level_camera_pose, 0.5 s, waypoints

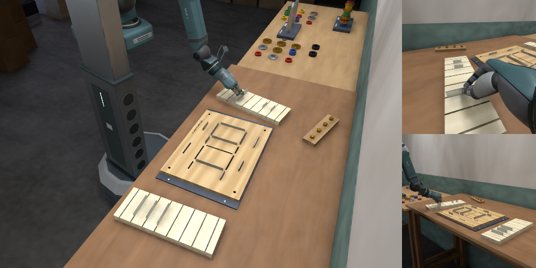R 171 722 1083, 61 77 18, 29 -1 -96, 0, tips 14 41 124, 17 54 125, 6 44 66. Base. Camera 769, 0 66 75, 100 0 0
R543680521561577518529499404000t500500500i500500500m500500500 B500500500

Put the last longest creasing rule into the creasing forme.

R543672521561577518529499404000t502510496i501491497m500501497
